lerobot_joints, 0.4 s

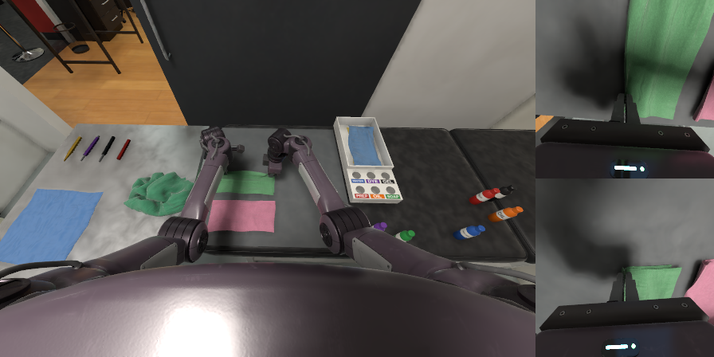R joints 34 -10 -12 49 -38 -80 -37, 572 -7 21, 1 14 -99, -100 0 -1, 3. L joints 29 -5 -6 59 38 -87 60, 582 192 20, 0 0 -100, -100 1 0, 2. Torso joints 714. Base. Camera 125 1 712, 52 1 -85, 1 -100 0
{"right_j1.pos": 33.9, "right_j2.pos": -9.5, "right_j3.pos": -11.9, "right_j4.pos": 49.4, "right_j5.pos": -38.2, "right_j6.pos": -79.6, "right_j7.pos": -36.7, "right_grip.pos": 3, "left_j1.pos": 28.8, "left_j2.pos": -5.3, "left_j3.pos": -6.2, "left_j4.pos": 58.7, "left_j5.pos": 37.5, "left_j6.pos": -86.9, "left_j7.pos": 59.9, "left_grip.pos": 2, "t1.pos": 714.0, "forward.pos": 0.0, "left.pos": 0.0, "turn_left.pos": 0.0}

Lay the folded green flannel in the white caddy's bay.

{"right_j1.pos": 40.3, "right_j2.pos": -6.1, "right_j3.pos": -18.9, "right_j4.pos": 41.6, "right_j5.pos": -53.9, "right_j6.pos": -71.3, "right_j7.pos": -18.3, "right_grip.pos": 4, "left_j1.pos": 28.9, "left_j2.pos": -5.4, "left_j3.pos": -5.9, "left_j4.pos": 58.2, "left_j5.pos": 37.4, "left_j6.pos": -86.6, "left_j7.pos": 59.9, "left_grip.pos": 3, "t1.pos": 715.4, "forward.pos": 0.0, "left.pos": -0.2, "turn_left.pos": 0.0}
